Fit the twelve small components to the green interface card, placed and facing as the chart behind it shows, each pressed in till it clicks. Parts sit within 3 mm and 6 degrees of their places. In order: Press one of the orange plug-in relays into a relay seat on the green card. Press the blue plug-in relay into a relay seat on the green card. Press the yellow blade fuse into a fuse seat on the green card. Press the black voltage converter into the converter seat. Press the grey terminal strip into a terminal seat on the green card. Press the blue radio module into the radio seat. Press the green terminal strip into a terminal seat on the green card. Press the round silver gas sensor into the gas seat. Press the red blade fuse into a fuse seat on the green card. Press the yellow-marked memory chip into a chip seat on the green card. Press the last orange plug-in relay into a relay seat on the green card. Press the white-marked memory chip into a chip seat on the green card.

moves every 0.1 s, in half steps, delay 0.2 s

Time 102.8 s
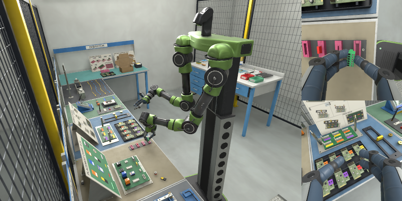C525 R457696635418557495495500600030t500476645i512523646m488523646e568677601 L484734567472594518592521532008t500511644i512486646m488486646e562673515

L499488388503574575500
L497490387494576570500
L496492385484578569500
L494494386477578564500
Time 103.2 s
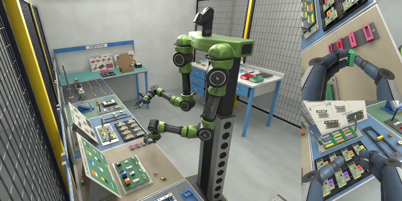C525 R457696634418557496495500600030t500476645i512523646m488523646e568677601 L483731551447573543582557503008t500511644i512486646m488486646e582677505

L494496389467580559500
L493496391460580555500
L493496393454582550500
L491498395450582546500
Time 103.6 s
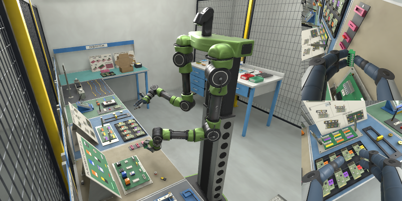C525 R457696634418557496495500600030t500476645i512523646m488523646e568677601 L482729533446559561550580466008t500511644i512486646m488486646e589678503

L491498398446584541500
L489498402442584534500
L489498405438584529500
L489498407435586524500t500483492i500518492m500518492
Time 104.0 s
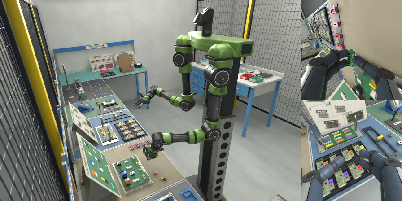C525 R457696634418557496495500600030t500476645i512523646m488523646e568677601 L481729517460563567505574433008t500511644i512486646m488486646e588678503

L489500407434586519500
L490502409431586514500
L490504409430584509500
L492506410429582505500
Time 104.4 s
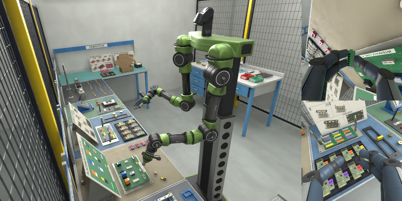C525 R457696634418557496495500600030t500476645i512523646m488523646e568677601 L479729502480580557460546421008t500511644i512486646m488486646e582677502

L492506413432578499500
L494508419439570496500
L494508430451556493500
L496510447465538494500
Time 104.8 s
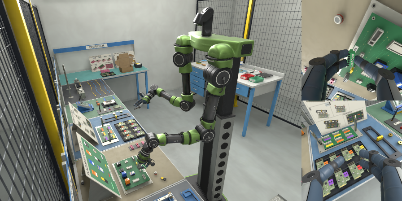C525 R457696634418557496495500600030t500476645i512523646m488523646e568677601 L478731486497596528425516436008t500511644i512486646m488486646e578677501

L498508464478522496500
hold
hold
hold
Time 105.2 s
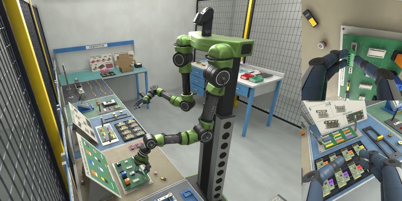C525 R457696634418557496495500600030t500476645i512523646m488523646e568677601 L477733476505600505411507455008t500511644i512486646m488486646e575676500

hold
L501502499502500496500
L499506499503500494500
L499508499503500494500
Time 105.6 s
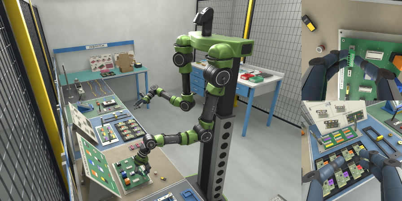C525 R457696634418557496495500600030t500476645i512523646m488523646e568677601 L477733475505600503410506456008t500511644i512486646m488486646e575676500

L501510499502500496500
L501508499
L503508500
L503512500
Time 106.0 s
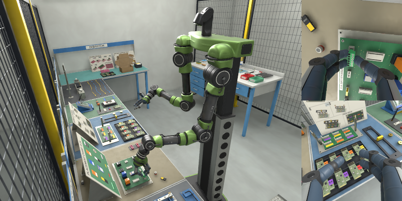C525 R457696634418557496495500600030t500476645i512523646m488523646e568677601 L477734475508600504411509456008t500511644i512486646m488486646e573676500

L503518500
L503520500
L504522502
L507524502t500484493i500518492
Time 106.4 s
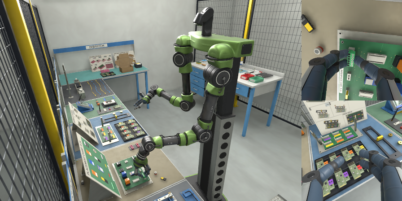C525 R457696634418557496495500600030t500476645i512523646m488523646e568677601 L477737475509600504411510456008t500511644i512486646m488486646e572676500

L507528502
L507528502
L506524500t500481491i500516494m500516494
L504512499
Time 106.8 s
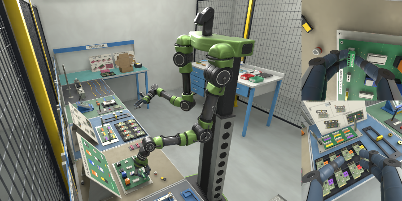C525 R458695635418557496495500600030t500476645i512523646m488523646e568676601 L477737475508600504410509456008t500512644i512487646m488487646e572676500

L503500500
L503498500
L503498500
hold
hold
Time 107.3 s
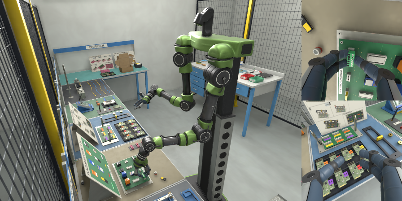C525 R457696635418557496495500600030t500476645i512523646m488523646e568677601 L477737475508600504411509456008t500511644i512486646m488486646e572676500

hold
Lt500490496i500508497m500508497
Lt500499500i500500501m500500501
Lt500501500i500498500m500498500
Lt500502500i500497500m500497500
Lt500503499i500497499m500497499
Lt500507500i500495500m500495500
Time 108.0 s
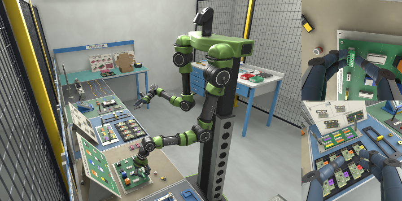C525 R457696634418557496495500600030t500476645i512523646m488523646e568677601 L477737475509600504411510456012t500513645i512484647m488484647e572676500

Lt500508500
Lt500505501
hold
Lt500501501
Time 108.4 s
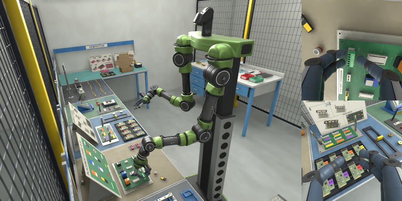C525 R457696634418557496495500600030t500476645i512523646m488523646e568677601 L477737475509600504411510456024t500521645i512480647m488480647e572676500

L500494500
L500484500
L511466506498492504500
L530446516498480513500
L557450530496464517500
L583476541496448514500
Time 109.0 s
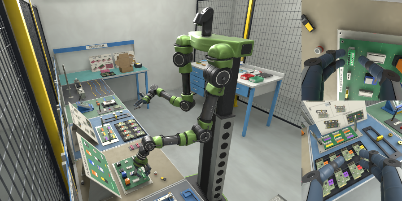C525 R457696634418557496495500600030t500476645i512523646m488523646e568677601 L477735475508600504411509456026t500522646i512479647m488479647e573676500

L591508547495444510500
L586534544496450504500
L566542534496464498500
L544540522
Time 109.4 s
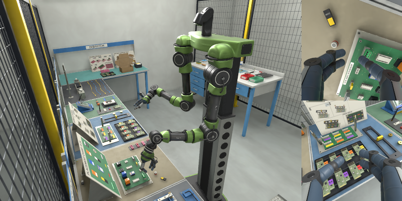C525 R457696635418557496495500600030t500476645i512523646m488523646e568677601 L488730481500600503423502436026t500522646i512479647m488479647e587678503

L525530513499490496500
hold
hold
hold
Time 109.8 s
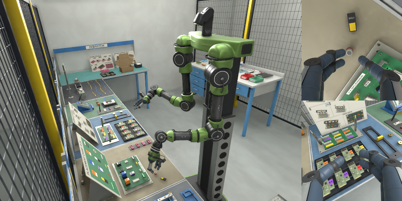C525 R457696634418557496495500600030t500476645i512523646m488523646e568677601 L496736485500600501434501425026t500522646i512479647m488479647e594677504

hold
hold
hold
L503506500
L504514502
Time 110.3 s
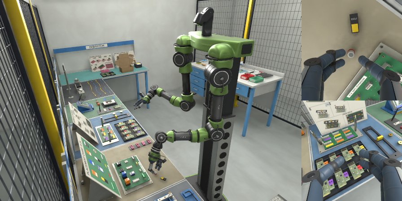C525 R457696634418557496495500600030t500476645i512523646m488523646e568677601 L497737486501600501435501424026t500522646i512479647m488479647e594677504

L504522502
L503526500
L501524501
L501518501500498500500
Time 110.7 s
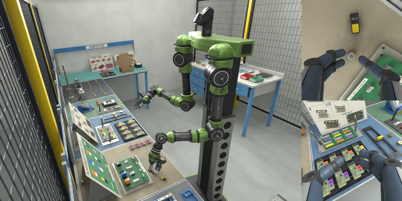C525 R457696634418557496495500600030t500476645i512523646m488523646e568677601 L497740486501600501435501424026t500522646i512479647m488479647e594677504

L501512501
hold
hold
hold
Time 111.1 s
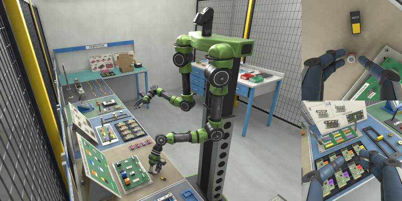C525 R457696634418557496495500600030t500476645i512523646m488523646e568677601 L497743486501600501435502424026t500522646i512479647m488479647e593677504

hold
Lt500495500i500505500m500505500
hold
Lt500494500i500505500m500505500
Lt500494500i500505500m500505500
Lt500494500i500505500m500505500
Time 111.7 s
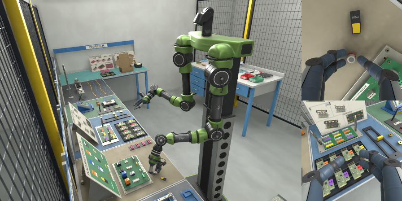C525 R457696634418557496495500600030t500476645i512523646m488523646e568677601 L497743486501600501435502424019t500519646i512482647m488482647e593677504

Lt500494500i500505500m500506500
Lt500499500i500501500m500506500
Lt500496498i500504499m500503499
Lt500490495i500508496m500506496
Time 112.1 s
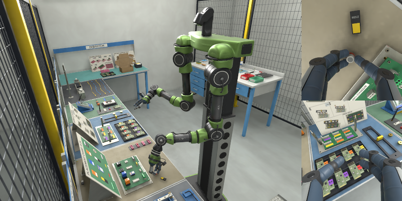C525 R457696634418557496495500600030t500476645i512523646m488523646e568677601 L497743486501600501435502424009t500513646i512486647m488487647e593677504

Lt500488494i500509496m500507496
L500492500t500489495
L497480503501498504500i500508497m500508497
L474462513504488510500i500509497
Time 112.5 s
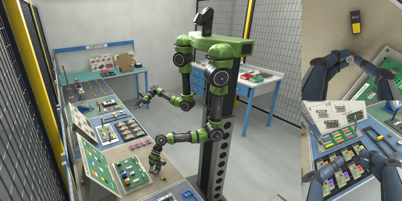C525 R457696634418557496495500600030t500476645i512523646m488523646e568677601 L497743486501600501435502424006t500512645i512488646m488488646e593677504

L436446531508474517500m500509497
L400440547512462522500t500489496
L375444559514454522500i500510496
L364456567516450518500m500509496
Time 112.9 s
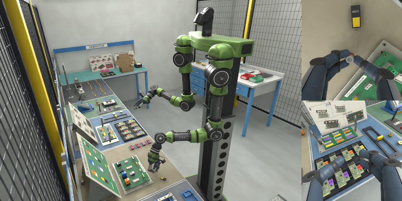C525 R457696634418557496495500600030t500476645i512523646m488523646e568677601 L493738488497600503440500420006t500511645i512488647m488488646e591677503

L358466569513448515500t500489495m500510496
L355480572510448508500t500488495
L355494572503448497500i500511496
L369508564499454484500t500487494
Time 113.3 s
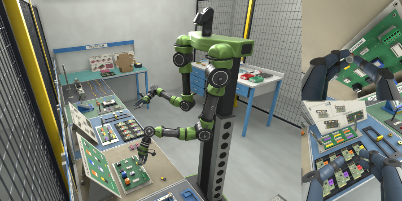C525 R457696634418557496495500600030t500476645i512523646m488523646e568677601 L471731498485598508463502407006t500511645i512488647m488489646e573676504

L395516551494466476500i500512495m500511495
L430516533493480471500
L464512519494490476500t500487494
L487506506497496481500
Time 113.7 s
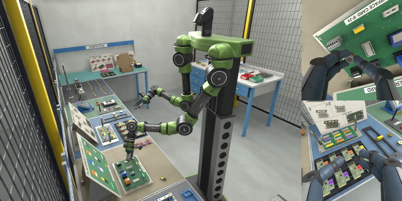C525 R457696635418557496495500600030t500476645i512523646m488523646e568677601 L450732508488599505488503401005t500511645i512488647m488489646e543666510

L499502501
hold
hold
hold
